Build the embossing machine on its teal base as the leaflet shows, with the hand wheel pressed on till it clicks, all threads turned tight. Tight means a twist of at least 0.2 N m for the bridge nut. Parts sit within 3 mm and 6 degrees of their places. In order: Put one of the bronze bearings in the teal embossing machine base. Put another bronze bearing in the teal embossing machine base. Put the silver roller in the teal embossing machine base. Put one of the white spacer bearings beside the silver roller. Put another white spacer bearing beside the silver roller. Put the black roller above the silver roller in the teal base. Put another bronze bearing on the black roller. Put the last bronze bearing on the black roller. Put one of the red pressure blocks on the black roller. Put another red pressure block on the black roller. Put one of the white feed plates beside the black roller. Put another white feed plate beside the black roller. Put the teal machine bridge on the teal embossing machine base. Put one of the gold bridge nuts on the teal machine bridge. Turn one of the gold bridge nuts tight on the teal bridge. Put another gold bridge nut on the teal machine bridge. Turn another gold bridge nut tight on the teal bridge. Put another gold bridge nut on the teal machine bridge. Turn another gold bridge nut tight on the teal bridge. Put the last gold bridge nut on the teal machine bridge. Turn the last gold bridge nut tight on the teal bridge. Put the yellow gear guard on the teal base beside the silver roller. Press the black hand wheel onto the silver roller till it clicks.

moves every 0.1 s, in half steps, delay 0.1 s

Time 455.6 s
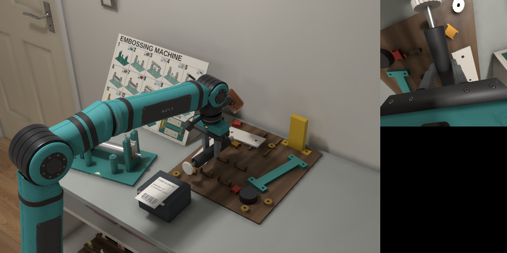C536 R507760579500600500430500571036

R398398514500548500500
R388410516500548500500
R380422516500548500500
R373430519500548500500
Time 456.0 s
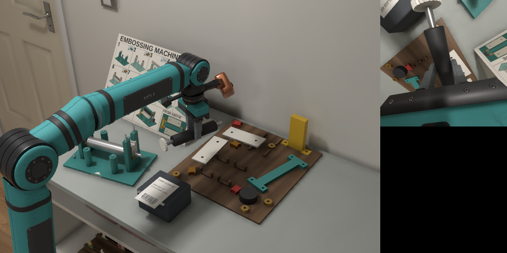C536 R490742581500600500455500589036

R369440520500548500500
R365448519500546500500
R363456519500546500500
R361464518500548500500
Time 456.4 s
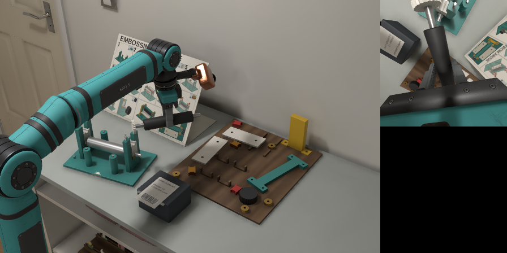C536 R472734584501600500477500597036

R360472520502548500500
R358482522502548500500
R358496520502548502500
R360510520500548502500
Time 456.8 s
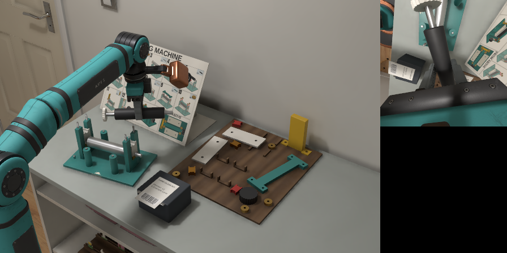C536 R450729588501600500505500600036

R373528519500546502500
R392546515500542502500
R422554509500534502500
R454550504500524502500
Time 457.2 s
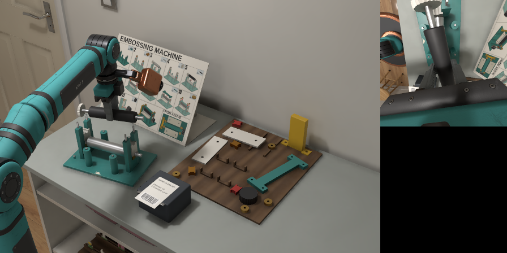C536 R429733591501600500531500595036

R479536502500516500500
hold
hold
hold
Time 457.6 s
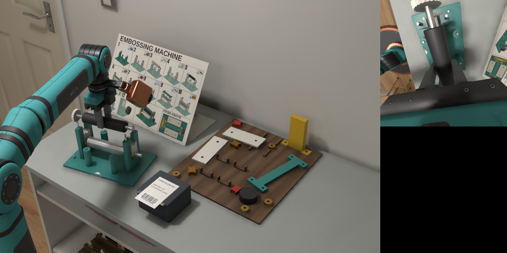C536 R423740592501600500542500591036

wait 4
R500496498
hold
hold
R500504498
R501514496
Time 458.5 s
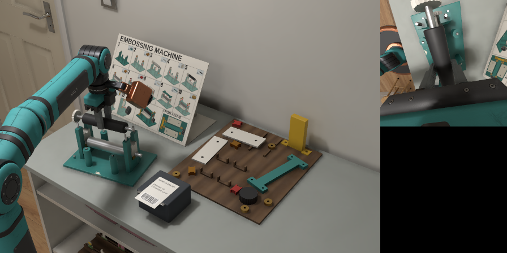C536 R423741592501600500542500591036

R501528496500500498500
R500538498
R498546498
R500548498500500500500
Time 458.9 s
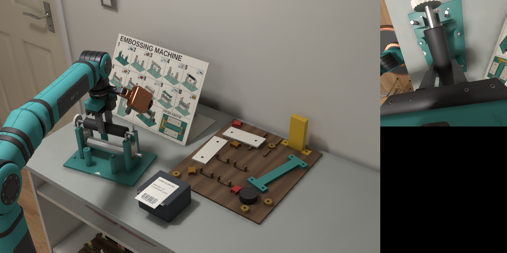C536 R424747592502600500542499591036

R498538498
R500526498
R498514498
R500506498
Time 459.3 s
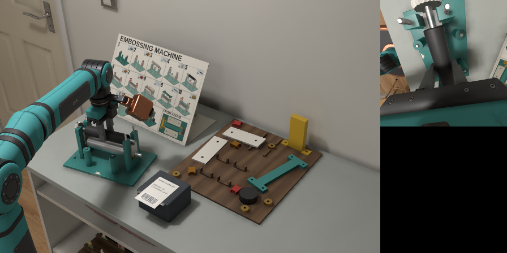C536 R424753592501600500542500591036

hold
R500498498
hold
hold
R500500498498500498510
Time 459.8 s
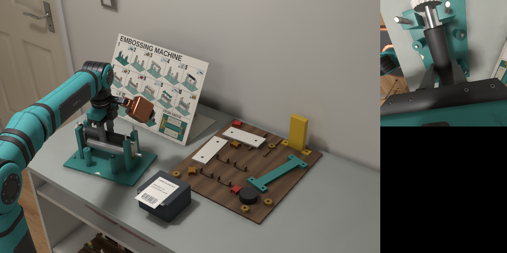C536 R424754592501600500542500591036

R500500498498500498508
hold
hold
R498492498
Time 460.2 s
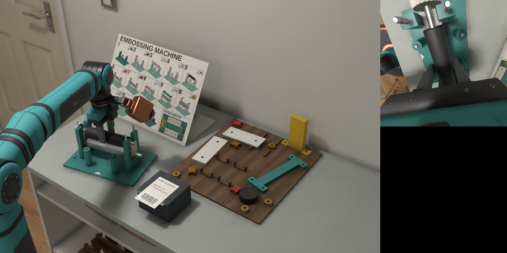C536 R424754592502600499542500591044

R498480498502500500500
R500462498502496500500
R503446497502488502500
R511438494500476502500
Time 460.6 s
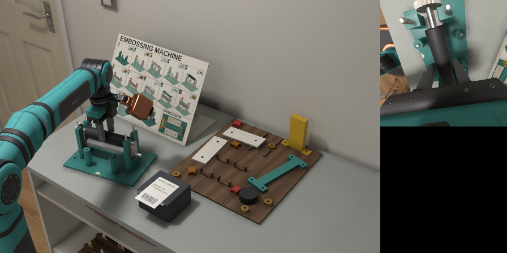C536 R424750592501600500540499592044

R525434491500464500500
R540442486500456500500
R555450484500452500500
R564464481500452500500
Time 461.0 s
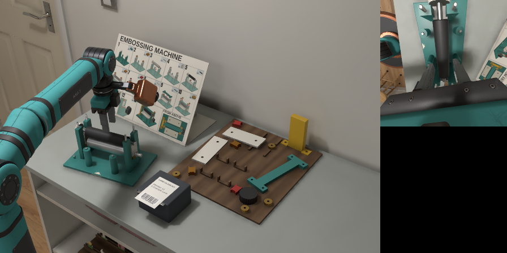C536 R428741591501600500522500597044

R570474481500452500500
R572482479500452500500
R575488478500452500500
R575496478500452500500
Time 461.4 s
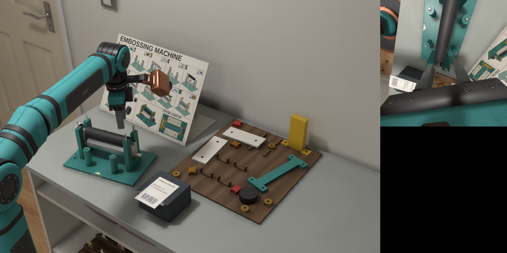C536 R441737587500600500491500600044

R575502478500452500500
R573504477500452500500
R573508477500452498500
R573510477500452498500
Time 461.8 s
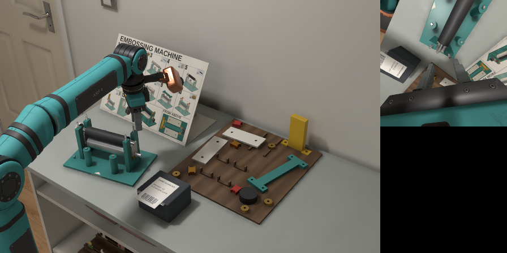C536 R453738584500600500464500593044

R573514477500452500500
R573518477500452500500
R571522477500452500500
R568526478500452498500
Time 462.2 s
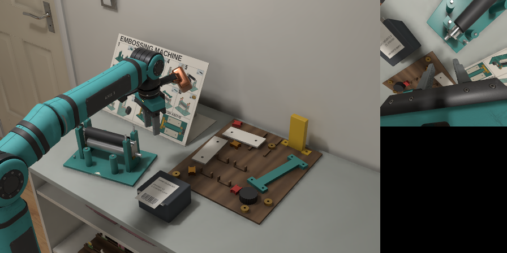C536 R465741580500600500440500580044

R568528478500452498500
R566532480500452500500
R564536479500452500500
R562540481500452500500
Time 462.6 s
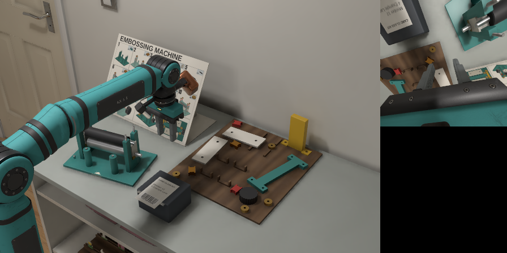C536 R476746577500600500421499561044

R560544480500452500500
R555548482500452500500
R551554485500452498500
R544558487500452498500
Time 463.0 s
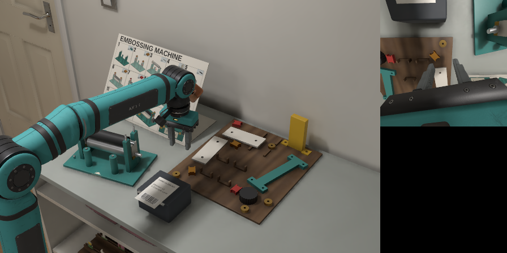C536 R486754575499600500407499537044

R538562488498452498500
R529562490498454500500
R520560492500458500500
R511552494500466500500
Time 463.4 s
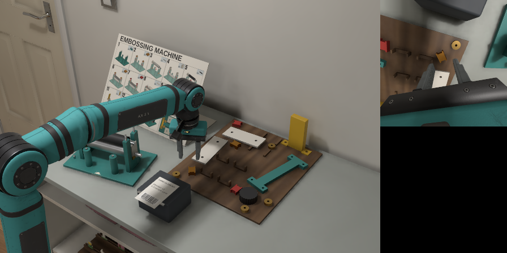C536 R491763573500600500401500514044

R505542497500478500500
R500526498500488500500
R498514498500494500500
hold
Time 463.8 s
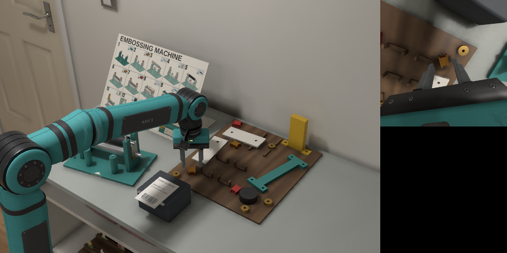C536 R493770573500600500400500501044

hold
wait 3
R496496501
hold
hold
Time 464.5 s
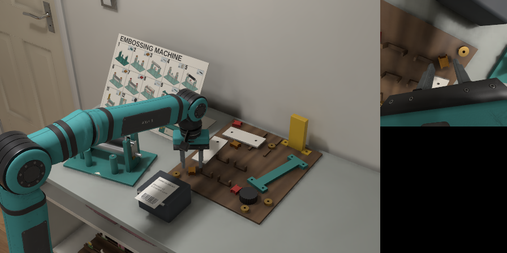C536 R492771573500600500400500500044

hold
hold
R496504499500500500482
R496510499
R496518499
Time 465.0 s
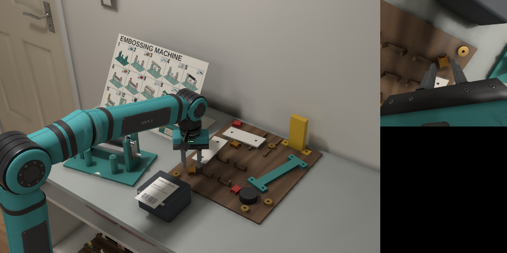C536 R492771573500600500400500500026

R498520498502500498500
R498518498
R498512498
hold
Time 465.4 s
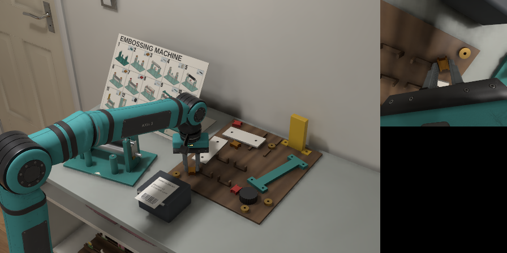C536 R492774573500600500400500500026

hold
hold
hold
R498498500500500500475
hold
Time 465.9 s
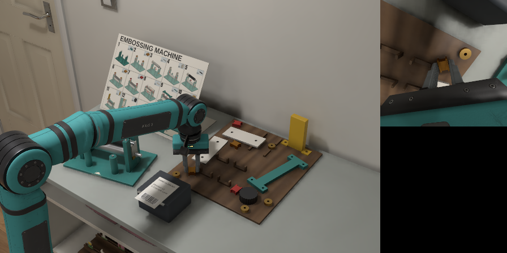C536 R492775573500600500400500500024

hold
hold
R498492500
R496482499
R494460499500502500500
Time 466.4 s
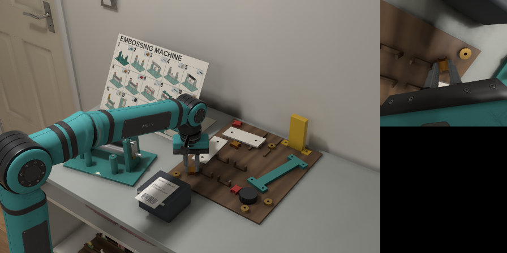C536 R492774573500600500400500500022

R488434499500506500500
R473412502500512500500
R451398508500518500500
R429396513500522500500
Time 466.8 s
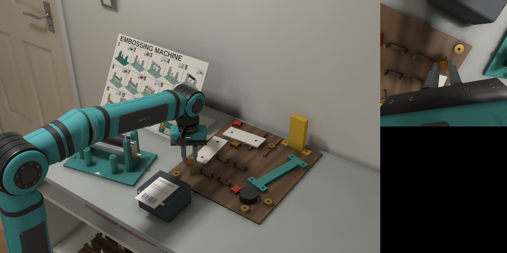C536 R489763574500600500400500506022

R413398515500524500500
R400406517500526500500
R393412519500526500500
R387420520502526500500
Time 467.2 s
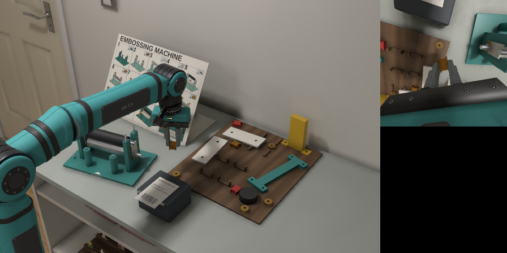C536 R476749576501600500402500518022

R385426521502524500500
R381438521502524500500
R381454521500524502500
R393480519500522502500
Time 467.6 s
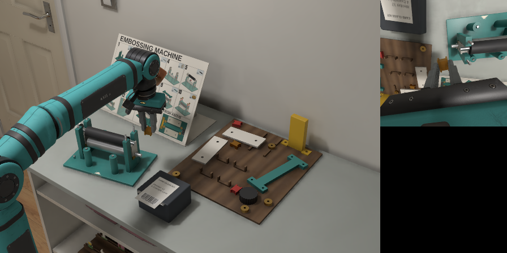C536 R458737580501600501405501532022

R417510514500518502500
R445532508500514500500
R470538504
R488528499
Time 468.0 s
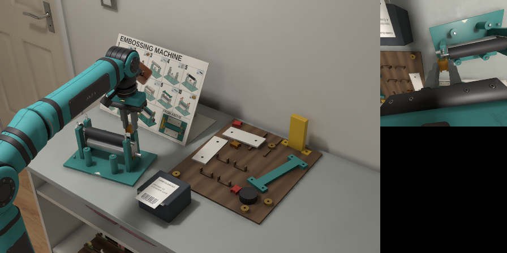C536 R444740582501600500409501542022

R496516499
hold
hold
hold
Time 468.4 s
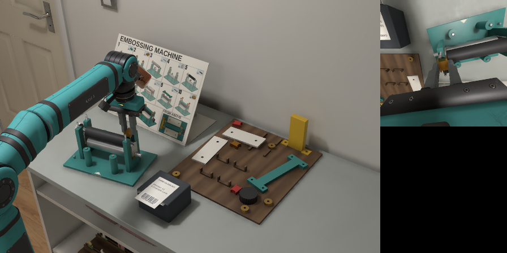C536 R444742583501600500409501542022

hold
hold
R501498496
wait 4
R498504498
R498510498500500502500
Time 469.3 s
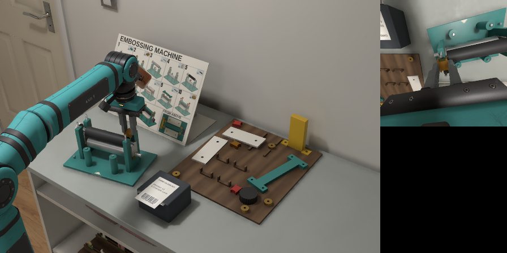C536 R444742582501600500409501542022

R498510498
hold
hold
hold
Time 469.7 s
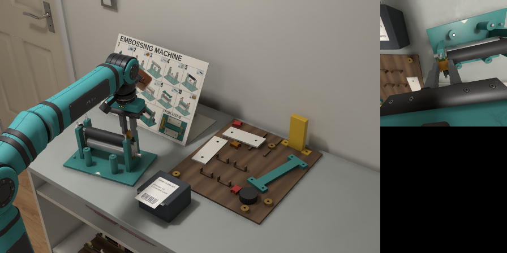C536 R444744582500600500409500542022

R500504498
R500510498
R500516500
R498518500
R498514500
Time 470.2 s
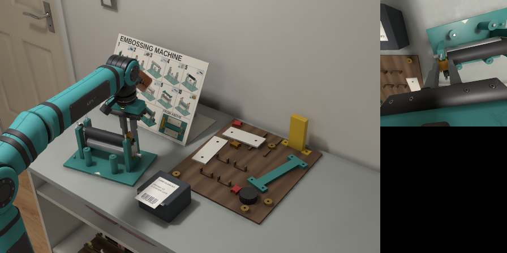C536 R444746582500600500409500542022

R498510498
hold
hold
hold
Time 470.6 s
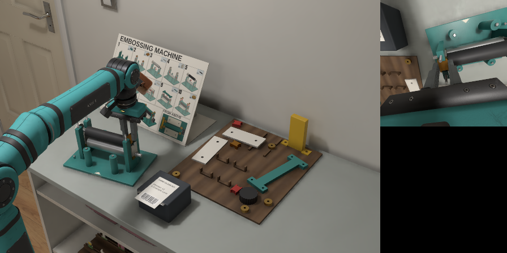C536 R444748582500600500409500542022

hold
R498498498500500500510
R498498498500500500508
hold
hold
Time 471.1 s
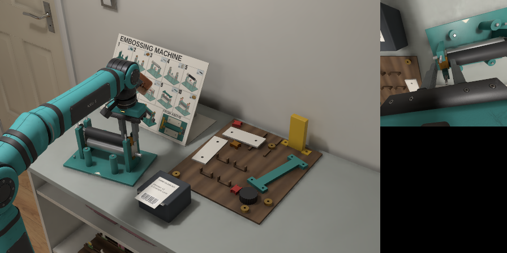C536 R444748582500600500409500542030

R500492498
R500480498
R504460501502494498500
R512442503504482499500
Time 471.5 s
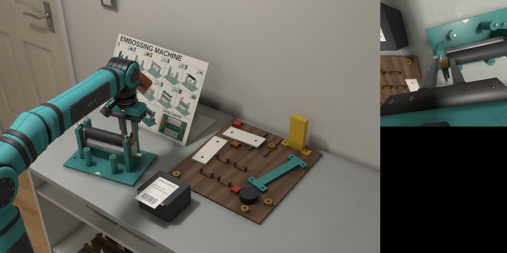C536 R444746582500600500409500541030

R529432508507470497500
R552434516509460498500
R573444522511454496500
R589458526513452497500
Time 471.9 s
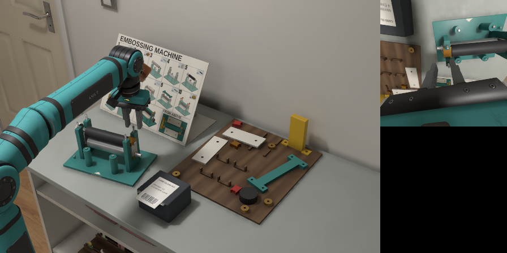C536 R451735585501600505403500523030

R596474528513452499500
R601484526513452499500
R602494529512452501500
R600500528512452501500
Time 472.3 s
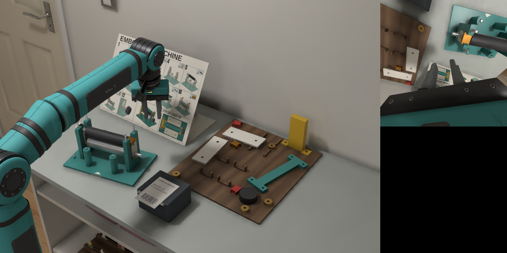C536 R467732589499599512400499495030

R600506528512450501500
R598510528512450501500
R596516528512450503500
R596520528511452505500
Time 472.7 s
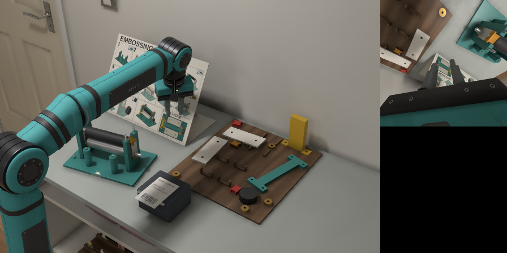C536 R483734594494598518406500467030

R594524527511452505500
R592528527511452507500
R591532524511452507500
R589538524511452507500
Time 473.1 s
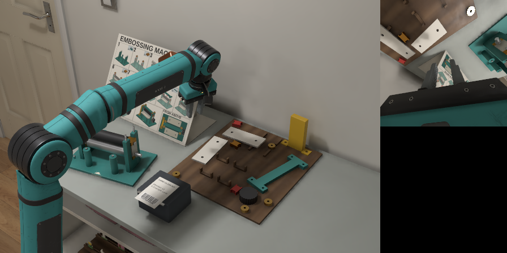C536 R497738598486597521416499445030

R591546524509458506500
R597556526505468505500
R601572526503480503500
R601588526
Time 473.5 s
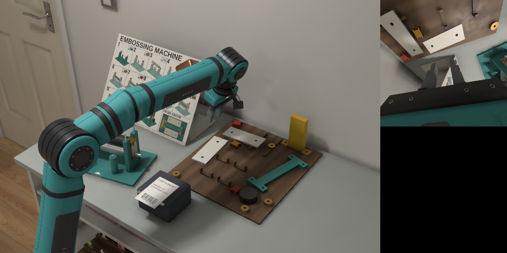C536 R515747603477595521432500427030

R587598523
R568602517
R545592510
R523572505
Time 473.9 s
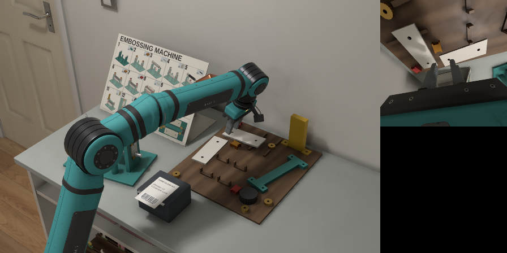C536 R528764607477595521433500426030

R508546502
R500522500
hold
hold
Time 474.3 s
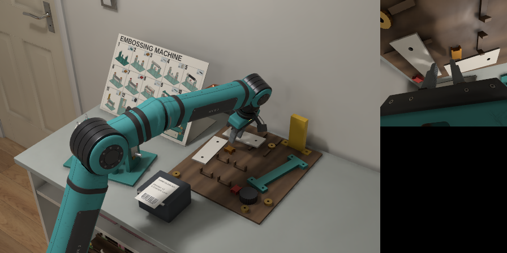C536 R529770607477595521433500426030

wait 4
R496496499
hold
hold
R492490492500502500500
R484486482500504500500
R469484462500508500500
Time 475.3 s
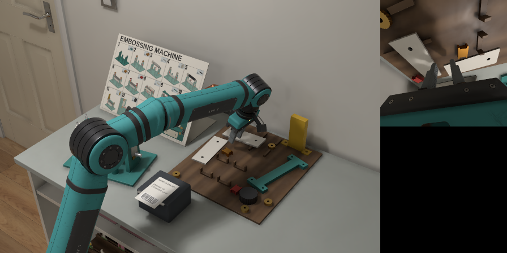C536 R528769606477595521432500427030

R457490445500512500500
R459500446500512500500
R466506458
R481508475
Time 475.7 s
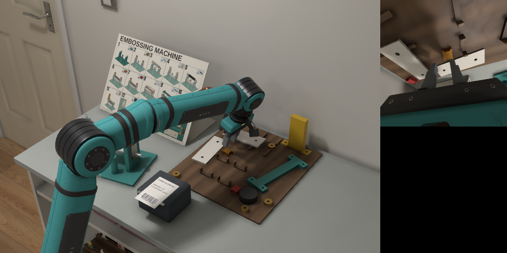C536 R523769599478595522428500430030

R490504490500502500500
R497500495
hold
hold
hold
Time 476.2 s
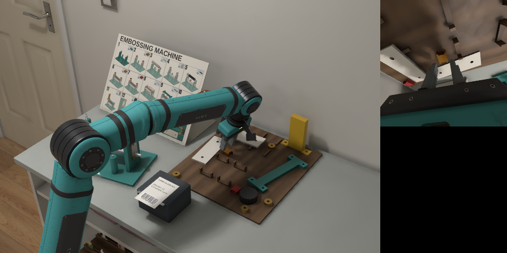C536 R521770597479595523427500431030

R498504500
R498510500
R498520500
R496522499
R496520499
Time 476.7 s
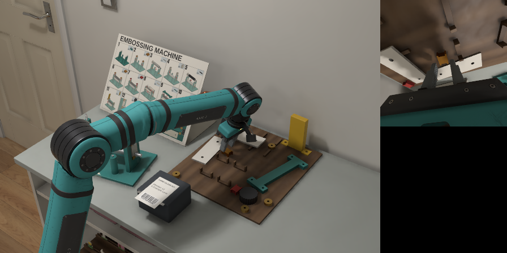C536 R521772597479595523427500431030

R498514500
hold
R498502498
hold
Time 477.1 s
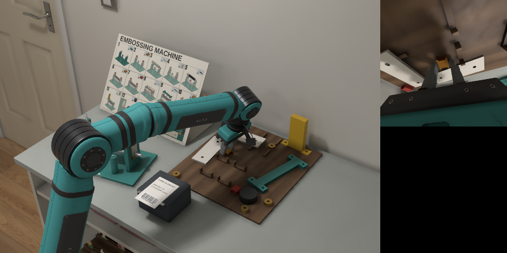C536 R521775597479595523427500431030

hold
hold
R498496500500500500471
hold
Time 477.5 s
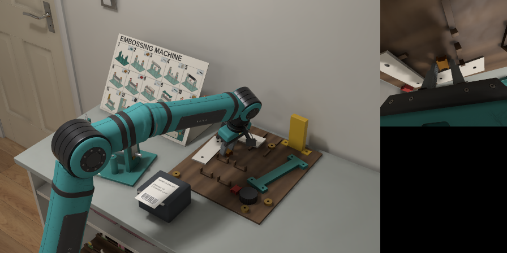C536 R521775597479595523427500431022

hold
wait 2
R496486499
R494472499500502500500
R484446498500508500500
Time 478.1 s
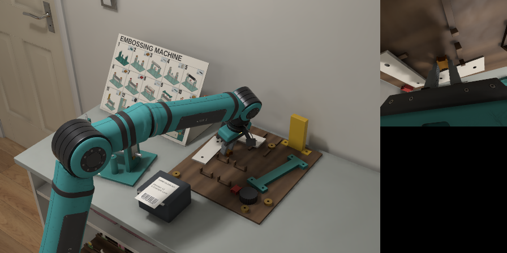C536 R521775597478595523427500431022

R469422499500516500500
R444406502500524500500
R421400503500530498500
R403404505502532498500
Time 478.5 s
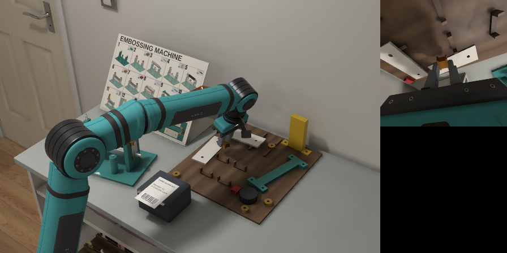C536 R517765597480595524422499437022

R392410505502532498500
R384416505502532500500
R380422504500532500500
R376428503500534500500
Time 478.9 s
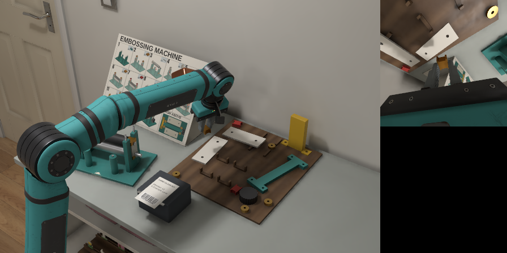C536 R499748599486595528411500454022

R376432503502534500500
R372436504502534500500
R372440504502532500500
R368444503500532500500
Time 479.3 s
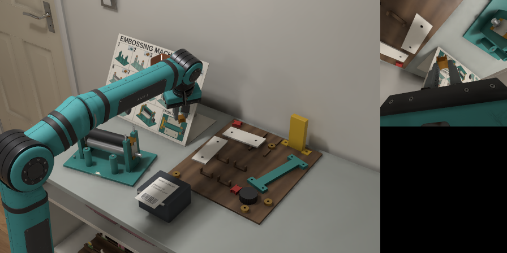C536 R479738600492595530404500472022

R368448503500532500500
R366452505502532500500
R366456505502532500500
R364462503502532500500
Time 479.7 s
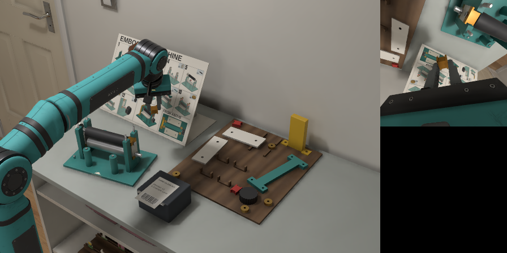C536 R457730601498595531400501491022

R364466503502532502500
R362472502502532502500
R362480502502534500500
R362492502500534500500
